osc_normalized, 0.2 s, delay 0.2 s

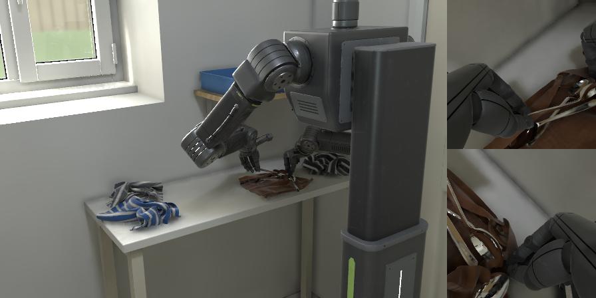R 480 -183 821, 16 -6 -99, 98 -10 16, 0, tips 14 33 104, 20 41 105, 5 40 104, -9 35 50, -18 34 45. L 495 -51 860, -8 -34 -94, -93 37 -5, 0, tips 11 -35 104, 14 -45 105, 4 -44 105, -11 -39 102, -23 -40 91. Base. Camera -828 902 1420, 82 -50 -29, -53 -85 -3

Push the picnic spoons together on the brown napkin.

[0.001, 0.004, -0.003, 0.000, 0.000, 0.000, 1.00, 0.004, 0.008, 0.003, 0.000, 0.000, 0.000, 0.000, 0.000, 0.000, 0.000, 0.000, 0.000, 0.000, 0.000, 0.000, 0.000, 0.000, 0.000, 0.000, 0.000, 0.000, 1.00, 0.000, 0.000, 0.000, 0.000, 0.000, 0.000, 0.000, 0.000, 0.000, 0.000, 0.000, 0.000, 0.000, 0.000, 0.000, 0.000, 0.000, 0.000]
